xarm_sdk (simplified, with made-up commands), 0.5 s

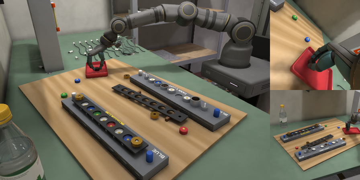R 683 -248 49, 4 -2 -100, 97 -24 5, 18, tips 12 22 105, 18 52 105, 4 53 105. Base. Camera 912 654 411, -38 -80 -47, -90 44 -3
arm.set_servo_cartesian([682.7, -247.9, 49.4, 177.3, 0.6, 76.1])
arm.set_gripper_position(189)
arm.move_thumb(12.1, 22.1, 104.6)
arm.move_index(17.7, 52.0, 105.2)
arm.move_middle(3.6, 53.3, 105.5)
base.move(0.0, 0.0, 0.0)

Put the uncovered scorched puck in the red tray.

arm.set_servo_cartesian([683.1, -246.5, 30.6, 177.5, 1.1, 75.6])
arm.set_gripper_position(33)
arm.move_thumb(12.9, 27.2, 103.6)
arm.move_index(17.7, 49.0, 104.2)
arm.move_middle(3.6, 51.3, 104.5)
base.move(-0.1, 0.1, 0.0)
